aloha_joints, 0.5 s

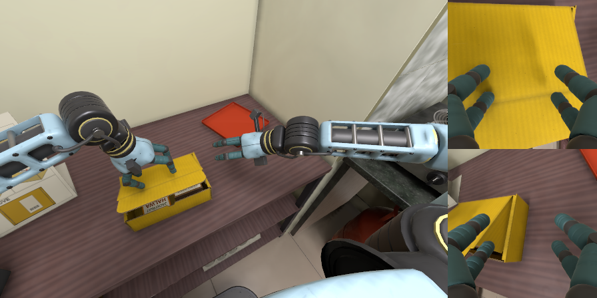R joints 86 90 -101 138 -122 31 -27, 457 -206 160, 64 45 -62, 16 -87 -47, 71, tips 19 -44 131, 19 44 131, -19 45 131, -19 -43 131. L joints 86 29 -82 104 -96 82 -16, 461 9 173, 13 -23 -96, -3 -97 23, 71, tips 19 44 131, 19 -44 131, -19 -43 131, -19 44 131. Torso joints 675. Base. Camera 125 -35 574, 61 -28 -74, -42 -91 0
[1.501, 0.509, -1.424, 1.819, -1.671, 1.429, -0.282, 0.64, 0.019, 0.044, 0.131, 0.019, -0.044, 0.131, -0.019, -0.043, 0.131, -0.019, 0.044, 0.131, 1.505, 1.575, -1.762, 2.410, -2.127, 0.546, -0.470, 0.64, 0.019, -0.044, 0.131, 0.019, 0.044, 0.131, -0.019, 0.045, 0.131, -0.019, -0.043, 0.131, 0.675, 0.000, 0.000, 0.000]

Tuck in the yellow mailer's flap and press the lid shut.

[1.430, 0.464, -1.476, 1.697, -1.740, 1.341, -0.357, 0.64, 0.019, 0.044, 0.131, 0.019, -0.044, 0.131, -0.019, -0.044, 0.131, -0.019, 0.044, 0.131, 1.525, 1.544, -1.741, 2.442, -2.118, 0.663, -0.434, 0.94, 0.019, -0.062, 0.131, 0.019, 0.063, 0.131, -0.019, 0.062, 0.132, -0.019, -0.063, 0.131, 0.675, 0.000, 0.000, 0.000]
